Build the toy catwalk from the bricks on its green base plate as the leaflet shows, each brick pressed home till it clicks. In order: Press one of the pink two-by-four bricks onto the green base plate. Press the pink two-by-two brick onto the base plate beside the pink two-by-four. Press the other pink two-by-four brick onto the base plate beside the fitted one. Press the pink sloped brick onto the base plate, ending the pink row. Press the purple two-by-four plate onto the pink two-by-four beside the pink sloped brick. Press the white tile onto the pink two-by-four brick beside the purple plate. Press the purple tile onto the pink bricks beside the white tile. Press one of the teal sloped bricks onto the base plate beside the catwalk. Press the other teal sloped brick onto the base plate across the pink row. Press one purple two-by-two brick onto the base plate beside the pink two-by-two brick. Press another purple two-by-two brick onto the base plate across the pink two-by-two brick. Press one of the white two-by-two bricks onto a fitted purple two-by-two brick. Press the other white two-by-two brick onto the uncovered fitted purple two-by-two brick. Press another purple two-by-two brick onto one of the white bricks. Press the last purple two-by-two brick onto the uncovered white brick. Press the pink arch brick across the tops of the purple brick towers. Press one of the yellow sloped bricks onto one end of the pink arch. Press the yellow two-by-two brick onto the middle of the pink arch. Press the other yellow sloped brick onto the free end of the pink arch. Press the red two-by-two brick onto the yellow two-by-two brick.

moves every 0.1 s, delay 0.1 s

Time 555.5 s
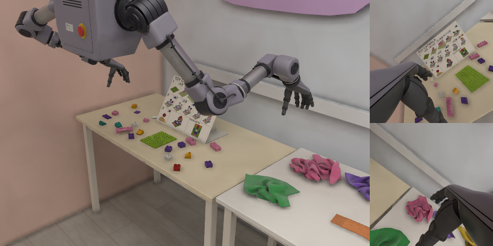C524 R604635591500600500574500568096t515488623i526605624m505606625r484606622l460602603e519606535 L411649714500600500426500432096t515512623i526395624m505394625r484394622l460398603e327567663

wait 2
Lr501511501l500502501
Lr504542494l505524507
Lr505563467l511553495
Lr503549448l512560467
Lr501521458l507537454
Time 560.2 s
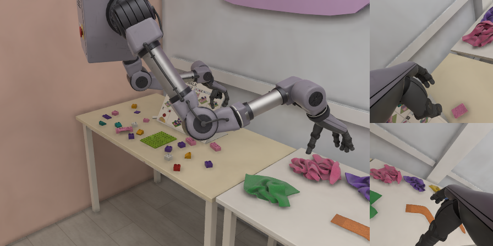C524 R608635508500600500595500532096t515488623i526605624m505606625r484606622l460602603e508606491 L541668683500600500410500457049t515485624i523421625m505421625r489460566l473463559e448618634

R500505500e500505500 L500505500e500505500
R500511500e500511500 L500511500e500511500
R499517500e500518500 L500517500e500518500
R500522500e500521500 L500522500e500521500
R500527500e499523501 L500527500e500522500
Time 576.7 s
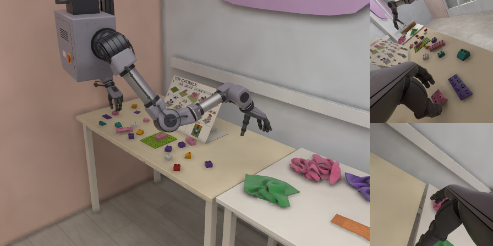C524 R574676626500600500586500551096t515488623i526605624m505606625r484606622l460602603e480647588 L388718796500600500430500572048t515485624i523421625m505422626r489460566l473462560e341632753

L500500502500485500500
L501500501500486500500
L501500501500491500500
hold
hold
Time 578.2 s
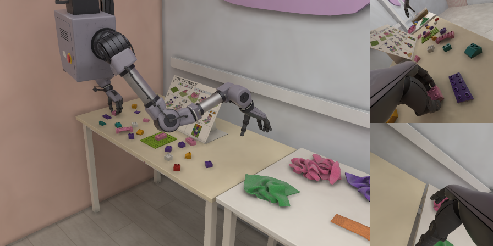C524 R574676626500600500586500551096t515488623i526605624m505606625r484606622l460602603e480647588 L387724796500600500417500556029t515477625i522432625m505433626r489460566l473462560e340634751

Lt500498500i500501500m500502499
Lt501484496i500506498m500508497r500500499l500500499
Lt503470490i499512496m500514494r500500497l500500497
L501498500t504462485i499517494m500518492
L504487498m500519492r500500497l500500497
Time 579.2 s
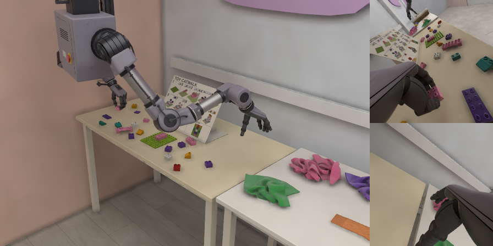C524 R574676626500600500586500551096t515488623i526605624m505606625r484606622l460602603e480647588 L396714792500600500417499556025t515475624i522434625m505435626r489460560l473462554e334628752

L513495493
L505498498499500499500
Lr500499499l500499498
hold
B500499500
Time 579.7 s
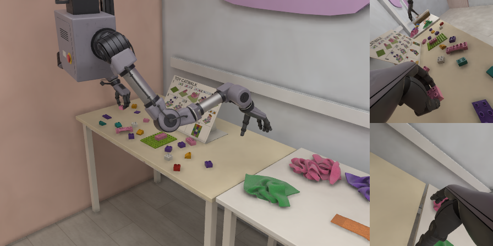C524 R574676626500600500586500551096t515488623i526605624m505606625r484606622l460602603e480647588 L401712789500600500417501556025t515475624i522434625m505435626r488459557l472461552e334629752

Lr500499499l500499500 B501493500
B504482500
B507468500
B510456500
B512446500
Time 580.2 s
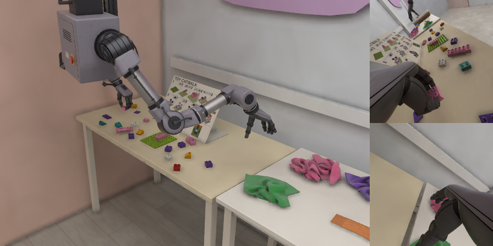C524 R580676619500600500586500551096t515488623i526605624m505606625r484606622l460602603e484648583 L407712783500600500417501556025t515475624i522434625m505435626r488457556l472460551e339629747

B513440500
B514436500
B514436500
B513440499
B512445500
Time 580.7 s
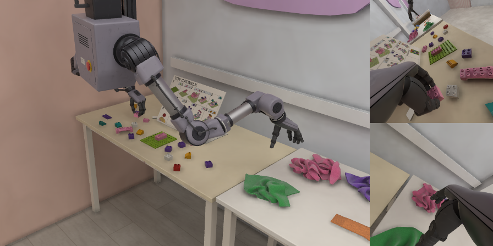C524 R603676595500600500586500551096t515488623i526605624m505606625r484606622l460602603e506647560 L430712758501600499417501556025t515475624i522434625m505435626r488457556l472460551e360629724

B510454500
B508465500
B505478500
B502490500
hold
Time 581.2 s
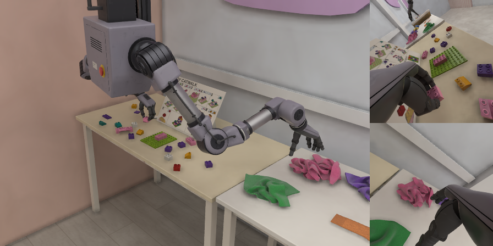C524 R617676580500600500586500551096t515488623i526605624m505606625r484606622l460602603e521647543 L444712744500600499417501556025t515475624i522434625m505435626r488457556l472460551e376629707

hold
hold
hold
hold
hold
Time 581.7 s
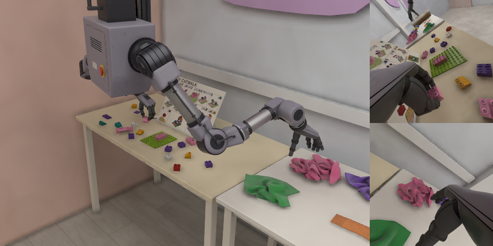C524 R616676580500600500586500551096t515488623i526605624m505606625r484606622l460602603e521647543 L443712744500600499417501556025t515475624i522434625m505435626r488457556l472460551e376629707

hold
L510499491500502500500
L522499482500504500500
L532499473500506500500
L537500468500507500500
L539500466500508501500
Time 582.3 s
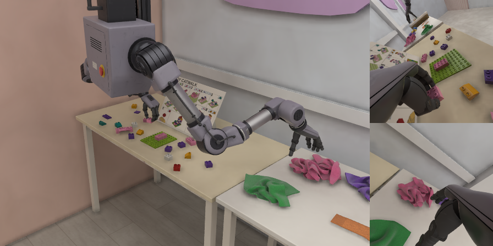C524 R616676580500600500586500551096t515488623i526605624m505606625r484606622l460602603e522647543 L451712738500600499420501560025t515475624i522434625m505435626r488457556l472460551e379634704

L540501466500508501500
L537503470500507500500
L532505473500506500500
L523509480500504500500
L517510486500503500500
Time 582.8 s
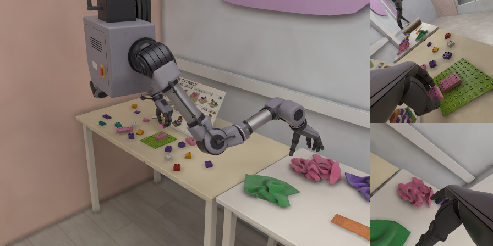C524 R617676580500600500586500551096t515488623i526605624m505606625r484606622l460602603e522647543 L470713721500600499428500570025t515475624i522434625m505435626r488457556l472460551e393650692

L508508493
hold
hold
hold
hold
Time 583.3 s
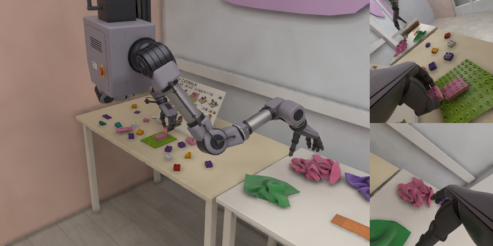C524 R616676580500600500586500551096t515488623i526605624m505606625r484606622l460602603e522647543 L474716718500600499430500572025t515475624i522434625m505435626r488457556l472460551e399653687

hold
L501505500501501500500
L501510500501502499500
L501513500
L500514500
L499510499
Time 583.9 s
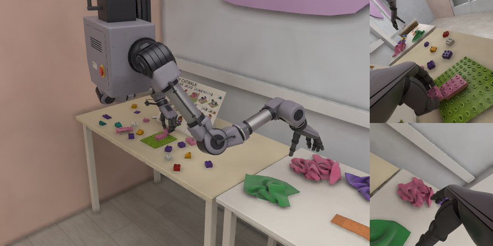C524 R617676580500600500586500551096t515488623i526605624m505606625r484606622l460602603e522647543 L475719718501600500432500573025t515475624i522434625m505435626r488457556l472460551e401654686

L499505499
L499502500
L499501500
L500501499
L501501498
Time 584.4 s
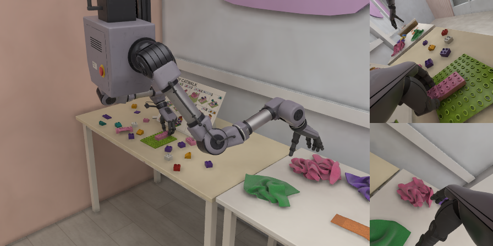C524 R616676580500600500586500551096t515488623i526605624m505606625r484606622l460602603e522647543 L474722717501600500432500573025t515475624i522434625m505435626r488457556l472460551e402655685

L501501499
L500502500
L499504500
L499506499
L498507499
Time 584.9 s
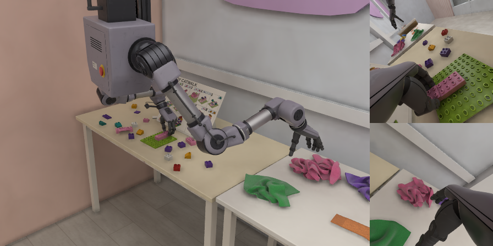C524 R616676580500600500586500551096t515488623i526605624m505606625r484606622l460602603e522647543 L474722717501600500432500573025t515475624i522434625m505435626r488457556l472460551e402655685

L498508498
L498507498
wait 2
L498504499t503481495i499509498m500510497
L499503499t500499500i500500501m500501500
L500502500t500501500i500499500m500499500
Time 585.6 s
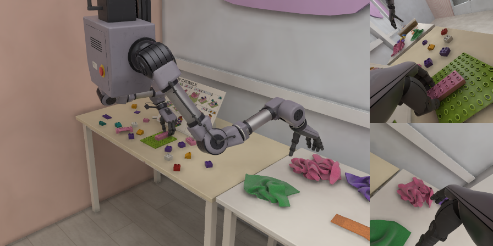C524 R617676581500600500586500551096t515488623i526605624m505606625r484606622l460602603e522647543 L474723717501600501432500573026t515475624i522434625m505435626r488457556l472460551e402655685

L500501500
L500500500t500500499i500499499
L500497500m500499500
L502485499500501500500t500504500i500495500m500495500
L507474496500503500500t500506500i501492500m500490499r500502505l500501504
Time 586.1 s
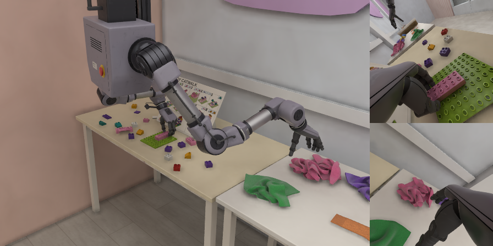C524 R616676580500600500586500551096t515488623i526605624m505606625r484606622l460602603e522648543 L474723717501600500432500573030t515478624i522432625m505433626r488457556l472460551e402655685

L523476487500506500500t500508500i501490500m500490499r500501505l501502505
L540485478500509500500t500508500i501489500m500490500r500501505l501502506
L550493472499511501500t500509500i501489500m500490500r500501505l500501504
L552498471499512501500t500510500i501489500m500490500r500501505l500501503
L547503474500511500500t500511500i501489500m500490500
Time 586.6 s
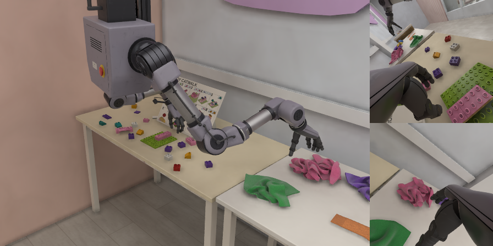C524 R617676580500600500586500551096t515488623i526605624m505606625r484606622l460602603e522648543 L488714709500600500441500581056t515488624i524417625m505418625r489459562l473462558e415658680

L541507477500509500500t500510500i501491500m500491500l500500501
L530510482500507500500i500495500
L520511488500505500500m500497500
L509508494
L503503498
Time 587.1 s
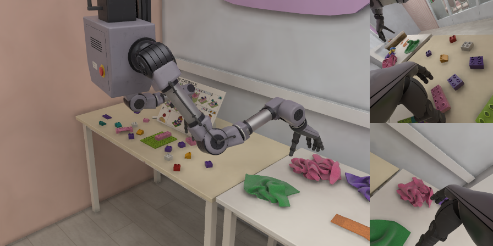C524 R617676580500600500586500551096t515488623i526605624m505606625r484606622l460602603e522648543 L507717698500600499454501589081t515501624i525405625m505406625r489460566l473462559e438658671

L500501500501500500500
hold
hold
L498508502t500497500i500502500m500502500
L497515503t500493500i499506500m500505500
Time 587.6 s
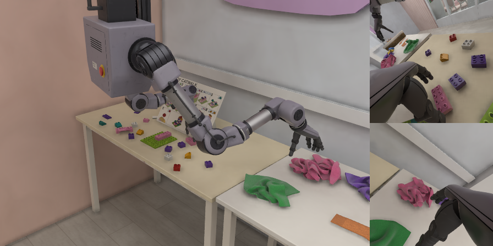C524 R616676580500600500586500551096t515488623i526605624m505606625r484606622l460602603e522647543 L508718698500600500454500589081t515502624i525405625m505406625r489460566l473462559e439658671

L498516503m500505500
L499511501t500494500i499505500m500505500
L500506500500499500500t500494500i499505500m500505500
Lt500494500i499505500m500505500
L500500500t500495500i499505500m500505500
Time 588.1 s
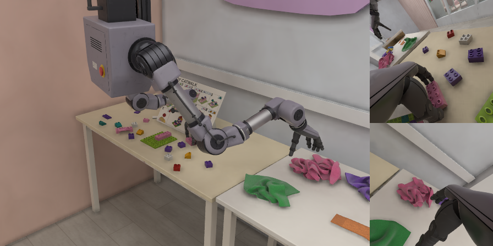C524 R617676580500600500586500551096t515488623i526605624m505606625r484606622l460602603e522647543 L507724699500600500454500589065t515493624i524413625m505413625r489460566l473462559e440657672

Lt500500501i500501500m500505500
Lt501486499i500506500m500506499r500500499l500500499
Lt502471496i499513499m500511498r500500497l500500497
Lt503460491i499519498m500516496
Lm500517496r500500497l500500498
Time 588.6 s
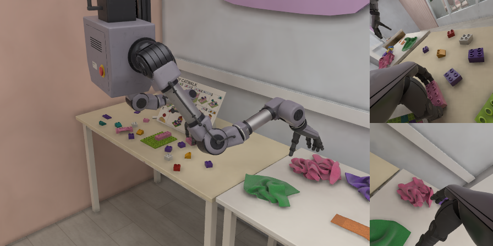C524 R616676580500600500586500551096t515488623i526605624m505606625r484606622l460602603e522647543 L507724699500600500454500589059t515490624i524416625m505416625r489460564l473462558e440657672

L499498500t504461490i498521497m500520495r500500497l500500498
L495486501500499500500l500500498
L487475501500497500500r500500497l500500498
L471471502500494500500
L456475501499492501500r500499497l500499498
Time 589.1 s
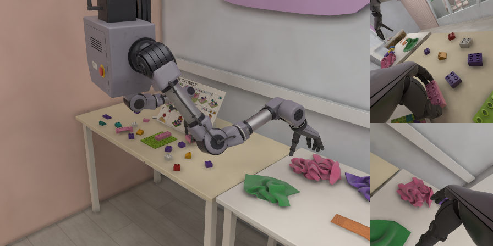C524 R617676580500600500586500551096t515488623i526605624m505606625r484606622l460602603e522647543 L505719699500600500452500588057t514488624i524416625m505416625r489460560l473462555e436658671

L445480502499491501500
L442487502499491500500
L440492502499491500500r500499499l500499498
L441497501499491500500
L446502501499491500500
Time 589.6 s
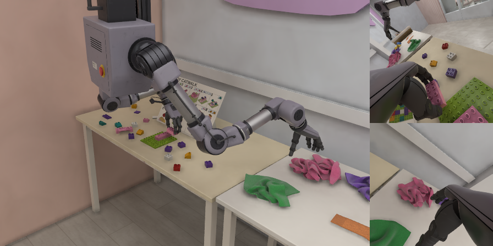C524 R616676580500600500586500551096t515488623i526605624m505606625r484606622l460602603e522647543 L479710700500600500439500579057t514488624i524416625m505416625r488458557l473461552e401659676

L453508501499492500500
L468514501500495500500
L480518500500497500500
L492512500
hold
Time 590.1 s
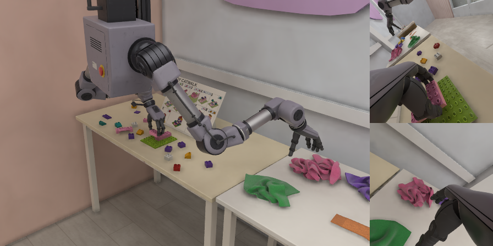C524 R616676580500600500586500551096t515488623i526605624m505606625r484606622l460602603e522647543 L458714701500600500430500572057t514488624i524416625m505416625r488458556l472461551e376648681

hold
L500500500
L500501499
L499505499
L498509499500499501500
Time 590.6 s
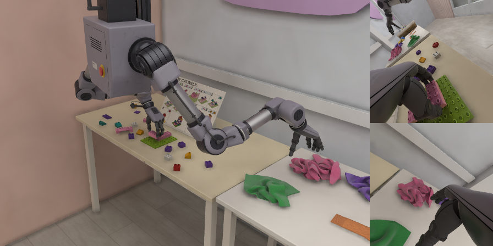C524 R616676580500600500586500551096t515488623i526605624m505606625r484606622l460602603e522647543 L457716701500600500430500571057t514488624i524416625m505416625r488458556l472461551e375647681

L499514500
L501515500
L501511501t506462490r500499499l500499500
L501506500
L501502499
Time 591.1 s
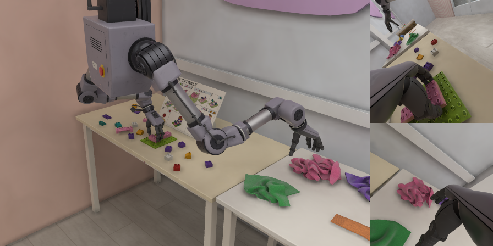C524 R617676580500600500586500551096t515488623i526605624m505606625r484606622l460602603e522648543 L457722701499600500429499571057t514488624i524416625m505416625r488458556l472460551e378650678

hold
L499501500
L498501502
L498502501
L500503500t503462490m500519496
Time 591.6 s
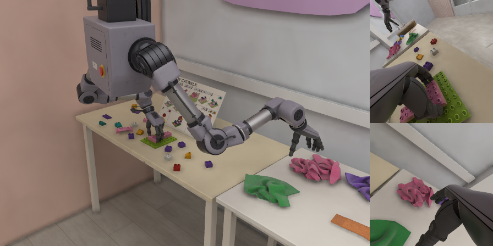C524 R617676580500600500586500551096t515488623i526605624m505606625r484606622l460602603e522647543 L457722701499600500429499571057t516488624i524416625m505416625r488457556l472460551e378650678

L500504499
L499506499
L498508498
L498509498
L497511498500500500500
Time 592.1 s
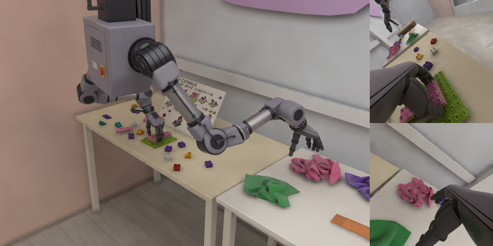C524 R616676581500600500586500551096t515488623i526605624m505606625r484606622l460602603e522647543 L457722701499600500429499571057t516489624i524416625m505417625r488457556l472460551e379651677

L497512497
L497512498
hold
L496511498
hold
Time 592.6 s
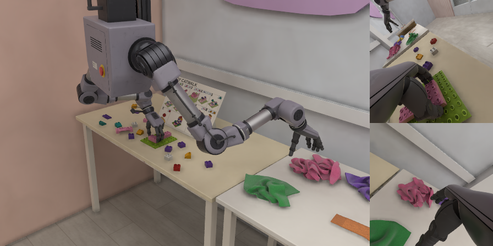C524 R617676581500600500586500551096t515488623i526605624m505606625r484606622l460602603e522647543 L457723701500600500430500571057t516489624i524417625m505417624r488457556l472460551e379651677

L497509498
L498503499
L500497500
L501497500500501501500
L502497501500503500500
L501500501
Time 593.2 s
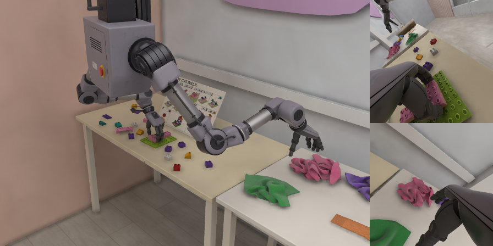C524 R616676580500600500586500551096t515488623i526605624m505606625r484606622l460602603e522648543 L457722701499600500430499572057t515489624i524417625m505417625r488457556l472460551e379651677

L500502500
L500502499
L501501498
L500500500
L498501502
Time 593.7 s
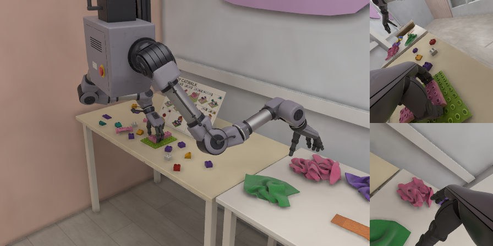C524 R616676580500600500586500551096t515488623i526605624m505606625r484606622l460602603e522647543 L457723700499600500431499573057t515489624i524417625m505417625r488457556l472460551e380651677

hold
L500502500
L500504499
L500505498
L499507498
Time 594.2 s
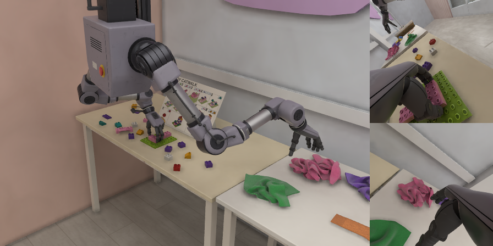C524 R616676581500600500586500551096t515488623i526605624m505606625r484606622l460602603e522647543 L457723701499600500431500573057t515489624i524417625m505417625r488457556l472460551e380651677

L498509498
L498510497
L497511497
hold
L498509497
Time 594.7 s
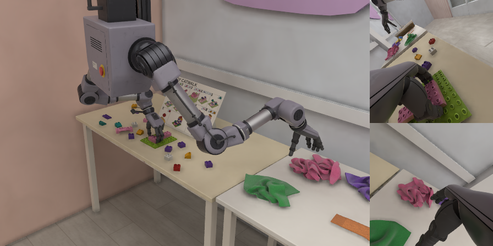C524 R616676581500600500586500551096t515488623i526605624m505606625r484606622l460602603e522647543 L457724701500600500431500573057t515489624i524417625m505417625r488457556l472460551e380651677

hold
hold
L497511497
L497512497
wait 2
L498508497t501479498i499510500m500509499
L499505498t500499500i500500501m500501500
L500503499t500501500i500499500m500499500
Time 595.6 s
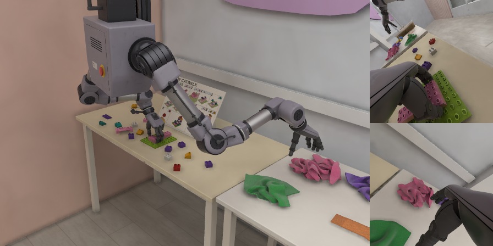C524 R616676581500600500586500551096t515488623i526605624m505606625r484606622l460602603e522648543 L457724701500600500431500573058t515490624i524417625m505417625r488457556l472460551e380651677

L500502500
L500501500t500499500i500499500m500499500
Lt501500500i500498500m500499500
Lt500504500i500495500m500495500
L500498500t500508500i501491500m500490501r500502505l500501504
L500486500t500509500i501487500m500486501r500501505l501503505
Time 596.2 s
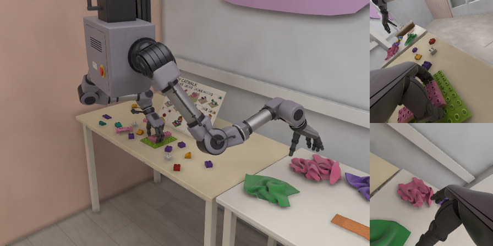C524 R616676580500600500586500551096t515488623i526605624m505606625r484606622l460602603e522648543 L457724701499600500431500573064t515494624i524414625m505414624r488457556l472460551e380652677

L500474500t500505500i501492500m500491500r500501505l501502506
L500470500i500499500m500498500r500501505l500501504
L500474500i500503500m500503500r500501505l500500503
L500485499t500499500r500501504
Lm500502500l500500501
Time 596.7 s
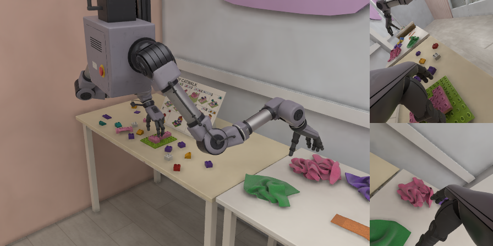C524 R616676580500600500586500551096t515488623i526605624m505606625r484606622l460602603e522647543 L457713701499600500431499573082t515501624i525405625m505403625r489459564l473462558e374646682

Lm500501500
hold
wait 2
L500500501
hold
hold
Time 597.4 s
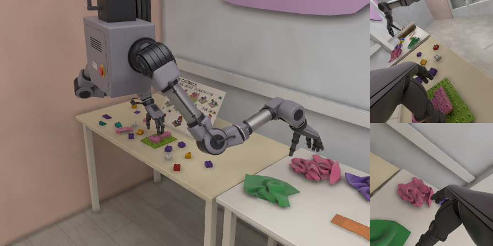C524 R616676580500600500586500551096t515488623i526605624m505606625r484606622l460602603e522647543 L457711701499600500431500573080t515501624i525406625m505405625r489460566l473462559e374645683

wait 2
Lt500501500i500499500m500506499
Lt500505500i501495500m500527491
Lt500509500i501492500m500541474
Lt500509499i501492499m500538459
Lt500506499m500523461
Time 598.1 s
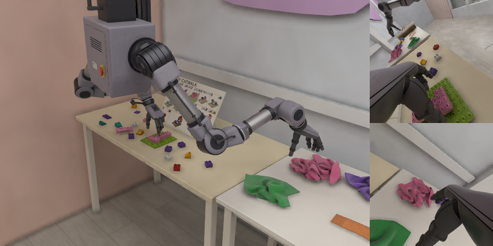C524 R616676580500600500586500551096t515488623i526605624m505606625r484606622l460602603e522647543 L457711701499600500431499573073t515508624i526398625m505442607r489460566l473462559e374645683

Li500498500
Li500499500
Lm500500497
L499500503500499500500t500499500i499505501
L496501516500496500500t500495501i499508501m500500499
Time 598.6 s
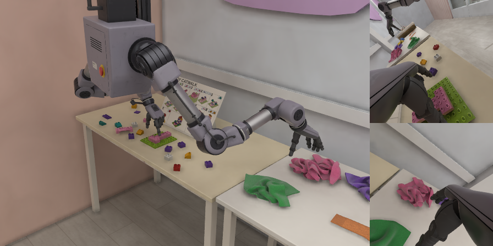C524 R616676580500600500586500551096t515488623i526605624m505606625r484606622l460602603e522647543 L457711701499600500431500573071t515512623i526396625m505456575r489460566l473462559e374645683

L492501531500491500500t500492501i499510501
L489501545500486500500t500490501i499510500
L487501553500483500500t500490500i499510500
L486502557500481500500t500490500i499510500
L486502558501481499500t500490500i499510500
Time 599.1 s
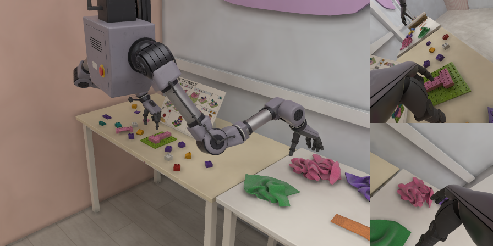C524 R616676580500600500586500551096t515488623i526605624m505606625r484606622l460602603e522647543 L452712721499600499417500556049t515499624i524412626m505456574r489460566l473462559e371636695

L486503558501481499500t500489500i500504500
L486504557501482500500t500495500i500504500
L486505558501481500500t500497500i500503500
L486505556501481500500t500497500
L487506552500483500500
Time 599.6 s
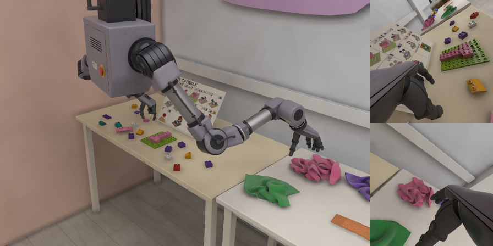C524 R616676580500600500586500551096t515488623i526605624m505606625r484606622l460602603e522647543 L445714751500600500403500525034t515488624i523421626m505456574r489460566l473462559e374629705

L488508547500485500500t500501500i500501500
L492510536501489500500t500496500i499507499m500500499r500500499
L494511524501494501500t500499500i500501500m500500501r500500501
L497509512501497501500m500500501r500500501
L500504504
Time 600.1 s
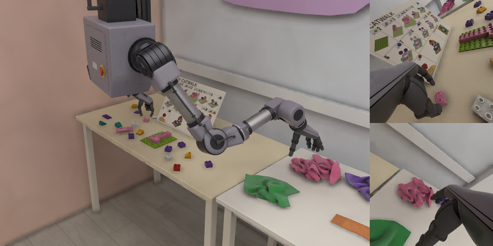C524 R616676580500600500586500551096t515488623i526605624m505606625r484606622l460602603e522648543 L440718771500600499400500505029t515485624i523425626m505457574r489460566l473462559e386632709

hold
Li500499500m500500499
hold
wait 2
L500500499
hold
